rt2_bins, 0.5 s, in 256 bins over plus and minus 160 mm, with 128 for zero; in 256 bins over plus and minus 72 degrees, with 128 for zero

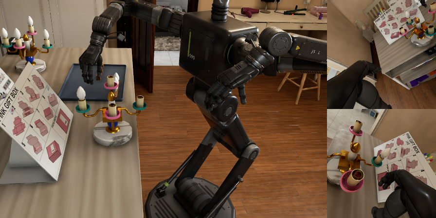R 427 -244 1051, -1 -1 -100, 83 56 -1, 52, tips 15 13 124, 24 81 125, 6 81 126, -10 40 66, -22 39 60. L 235 340 1183, 1 0 -100, -94 34 -1, 96, tips 15 12 123, 21 -106 124, 4 -106 125, -13 -107 122, -28 -104 102. Base. Camera 857 911 1652, -48 -70 -52, -84 54 5

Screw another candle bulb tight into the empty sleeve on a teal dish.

0 102 109 116 128 127 163 116 128 128 128 128 128 128 128 128 128 128 128 128 128 128 128 128 128 128 128 128 128 0 128 128 128 128 128 128 128 128 128 128 128 128 128 128 128 128 128 128
